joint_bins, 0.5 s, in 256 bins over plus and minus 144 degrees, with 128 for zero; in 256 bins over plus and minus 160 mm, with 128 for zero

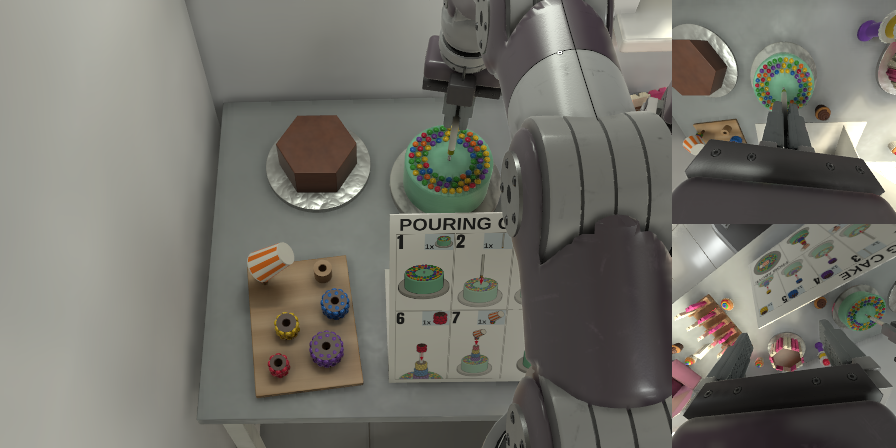R joints -20 15 27 118 0 20 54, 340 -87 306, 0 0 -100, 55 83 0, 94. L joints -13 65 18 54 0 43 166, 562 71 176, 0 0 -100, -45 -89 0, 9. Torso joints 783. Base. Camera -1 359 1004, 47 -10 -87, -26 -97 -3

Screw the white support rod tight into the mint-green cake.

128 128 128 128 128 128 128 255 128 129 128 127 128 128 128 22 128 128 128 128
